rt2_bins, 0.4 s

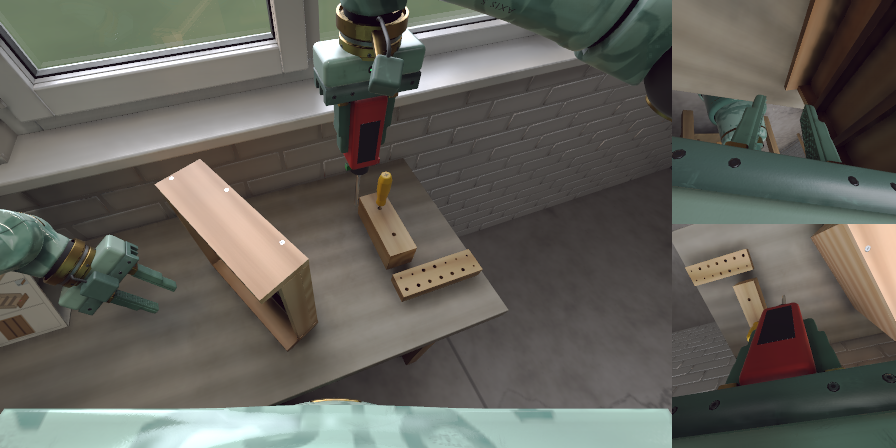R 444 -34 427, -1 0 -100, -31 95 1, 42. L 317 308 188, -3 -57 -82, 65 -64 42, 38. Base. Head 0 55. Camera 109 0 703, 57 0 -82, 0 -100 0

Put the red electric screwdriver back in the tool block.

0 162 81 59 128 128 132 181 128 128 128 128 128 128 166 128 128 128 128 128
